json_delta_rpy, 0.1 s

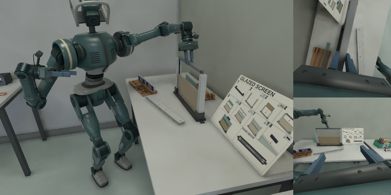R 302 -291 336, 60 79 -14, 79 -55 25, 110. L 526 346 292, 30 -18 -94, -53 -85 -1, 20. Base. Camera 1193 -617 608, -67 60 -43, 68 73 -5

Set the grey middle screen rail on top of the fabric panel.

{"left": {"position": {"x": 0.5, "y": -0.7, "z": -2.4}, "grip": 0.00}}
